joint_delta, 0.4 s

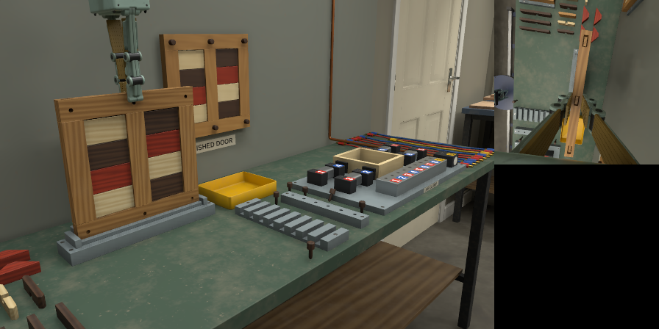R joints -23 48 56 -2 77 113, 937 363 325, 1 -4 -100, 100 -1 1, 23. Torso joints 134. Base. Camera 87 803 412, 71 -65 -28, -68 -73 -3

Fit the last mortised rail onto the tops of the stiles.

R499500499500501501491 B500500500
